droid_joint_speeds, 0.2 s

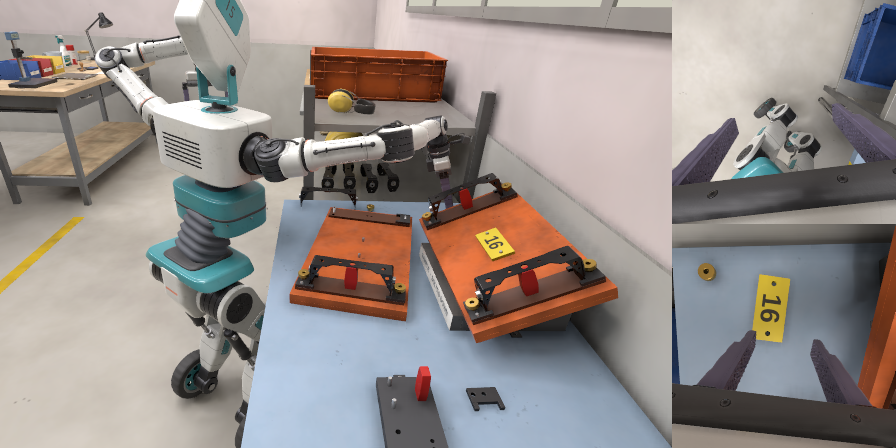R joints 115 59 -120 73 -93 80 73, 550 -536 939, 15 -28 -95, -88 -48 1, 75. L joints 11 119 24 122 134 -101 100, 271 330 1109, 0 0 -100, 87 -50 0, 128. Torso joints 315. Base. Camera -660 -969 1497, 71 52 -47, 61 -79 4

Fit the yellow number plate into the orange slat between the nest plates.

[-0.33, -0.37, -0.01, -0.66, -0.20, -0.38, -0.17, 0.42, 0.00, 0.00, 0.00, 0.00, 0.00, 0.00, 0.00, 0.00, 0.000, 0.000, 0.000, 0.00]
